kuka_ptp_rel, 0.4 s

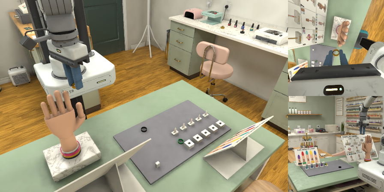R joints 12 6 116 0 57 61, 465 -86 1176, 1 0 -100, -96 -28 -1, 21. Torso joints 601. Base. Camera 975 -214 1478, -66 48 -58, 59 81 0

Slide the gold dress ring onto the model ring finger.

PTP_REL {A1 8.89, A2 -0.44, A3 -1.30, A4 0.56, A5 1.55, A6 4.61}
GRIP(0.0)
